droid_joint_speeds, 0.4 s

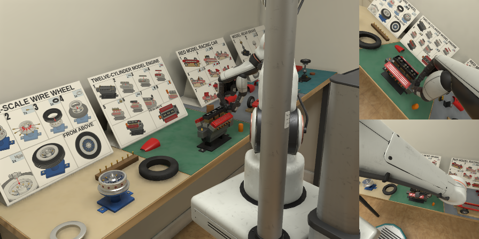R joints 49 17 110 33 67 -127, 503 -277 130, 6 5 -100, 87 49 8, 2, tips 21 50 176, 23 84 177, 9 64 90, -14 61 79, -31 59 72. Torso joints 527. Base. Camera -469 675 641, 75 -54 -38, -60 -80 -5

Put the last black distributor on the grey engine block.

[0.00, 0.01, 0.01, 0.01, -0.01, -0.01, 1.00, 0.000, 0.000, 0.000, 0.000, 0.000, 0.000, 0.000, 0.000, 0.000, 0.000, 0.000, 0.000, 0.000, 0.000, 0.000, 0.000, 0.000, 0.000, 0.000]
